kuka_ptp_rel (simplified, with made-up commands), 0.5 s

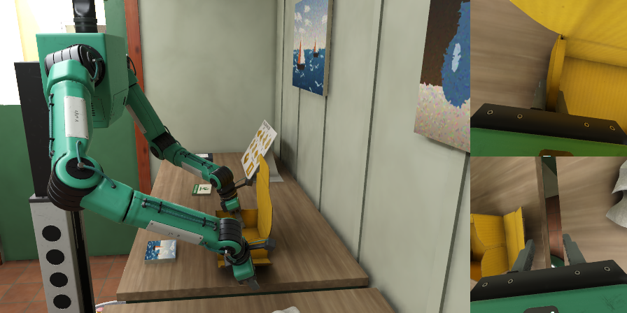R joints 16 55 -39 74 91 -43 -10, 561 -454 60, 36 41 -84, 8 -91 -42, 50. L joints 26 1 -56 69 5 -69 54, 576 -42 21, 37 -2 -93, -2 -100 2, 9. Torso joints 869. Base. Camera 433 -1350 668, 9 96 -27, 100 -9 -1

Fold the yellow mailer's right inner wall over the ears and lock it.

R: PTP_REL {A1 2.72, A2 1.82, A3 -2.66, A4 14.32, A5 -12.52, A6 -1.40, A7 20.63}
R: GRIP(50.2)
L: PTP_REL {A1 0.29, A2 -0.60, A3 -0.34, A4 -1.18, A5 -0.80, A6 -0.31, A7 0.31}
L: GRIP(0.0)
